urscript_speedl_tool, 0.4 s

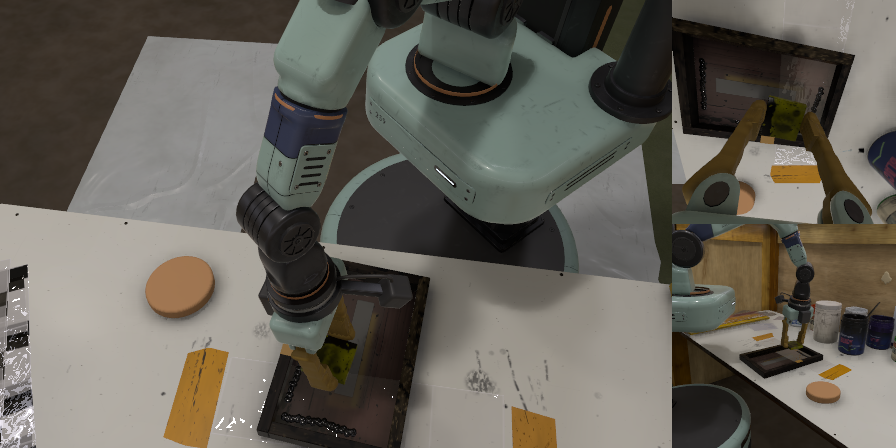R -6 627 285, 18 98 -6, -32 0 -95, 44. Camera 1054, 0 81 59, 100 0 0

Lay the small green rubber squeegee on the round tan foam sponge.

speedl(in_tool([-0.186, -0.041, -0.045, -0.08, 0.00, 0.46]), a=5)
rq_move(161)
